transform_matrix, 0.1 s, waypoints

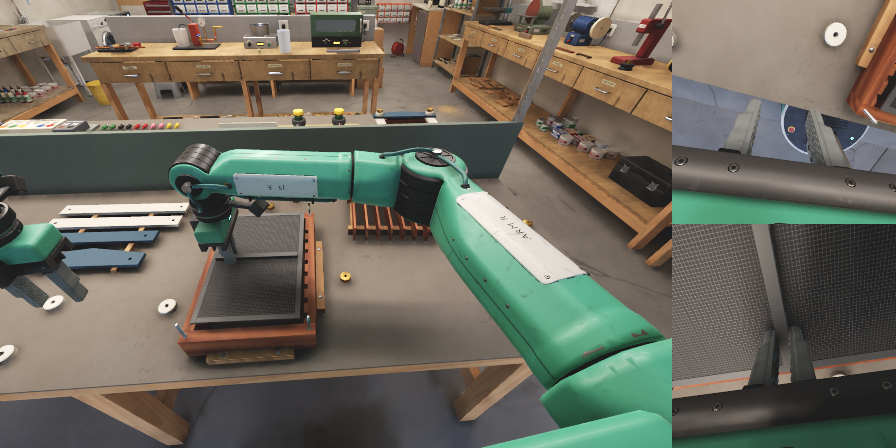R 570 141 89, 1 0 -100, -99 12 -1, 11. L 447 361 178, 0 -1 -100, 0 -100 1, 45. Base. Head -10 42. Camera 138 -11 542, 73 -13 -67, -17 -98 0
right matrix: -0.116 -0.993 0.009 0.570 -0.993 0.116 0.000 0.141 -0.001 -0.009 -1.000 0.089; gripper: 0.011
left matrix: 1.000 0.000 -0.001 0.447 0.000 -1.000 -0.009 0.361 -0.001 0.009 -1.000 0.178; gripper: 0.045
base: 0.000 0.000 0.000
head: -0.174 0.734

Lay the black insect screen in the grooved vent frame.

right matrix: -0.107 -0.994 0.010 0.569 -0.994 0.107 -0.010 0.141 0.009 -0.011 -1.000 0.082; gripper: 0.000
left matrix: 1.000 0.000 -0.001 0.446 0.000 -1.000 0.001 0.360 -0.001 -0.001 -1.000 0.179
head: -0.163 0.734
